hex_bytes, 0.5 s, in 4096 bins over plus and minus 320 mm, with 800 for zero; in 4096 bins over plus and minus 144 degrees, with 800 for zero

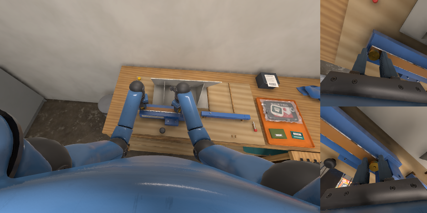R 118 803 403, 0 100 -1, 71 0 70, 24. L -121 803 416, 0 100 0, 99 0 16, 32. Base. Camera 1711, 0 89 46, 100 0 0

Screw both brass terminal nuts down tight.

7EB7CE7FD7FC7FF580950800800800800800800A88800800800
